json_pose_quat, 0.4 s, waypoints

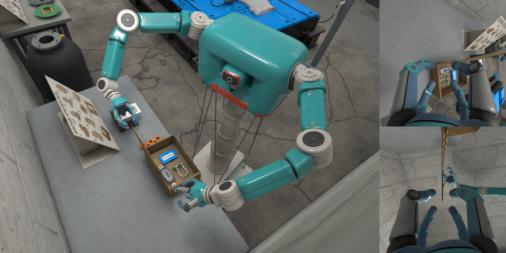R 554 -188 1141, 24 96 -17, -55 28 79, 39, tips 0 -26 123, 26 0 123, 0 27 123, -26 0 123. L 616 162 1095, 22 -68 -70, 44 -57 69, 48, tips 0 31 123, 30 0 123, 0 -31 123, -31 0 123. Base. Camera 874 370 1953, -47 -37 -80, -66 75 5
{"right": {"position": [0.554, -0.188, 1.141], "rotation": [0.274, -0.151, 0.751, 0.582], "gripper": 0.039, "thumb": [0.000, -0.026, 0.123], "index": [0.026, 0.000, 0.123], "middle": [0.000, 0.027, 0.123], "ring": [-0.026, 0.000, 0.123]}, "left": {"position": [0.616, 0.162, 1.095], "rotation": [0.387, 0.887, 0.253, 0.014], "gripper": 0.048, "thumb": [0.000, 0.031, 0.123], "index": [0.030, 0.000, 0.123], "middle": [0.000, -0.031, 0.123], "ring": [-0.031, 0.000, 0.123]}, "base": [0.000, 0.000, 0.000]}

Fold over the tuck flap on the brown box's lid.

{"right": {"position": [0.567, -0.146, 1.137], "rotation": [0.274, -0.150, 0.751, 0.582], "gripper": 0.040, "thumb": [0.000, -0.027, 0.123], "ring": [-0.027, 0.000, 0.123]}, "left": {"gripper": 0.047, "thumb": [0.000, 0.030, 0.124], "middle": [0.000, -0.031, 0.124], "ring": [-0.030, 0.000, 0.124]}}
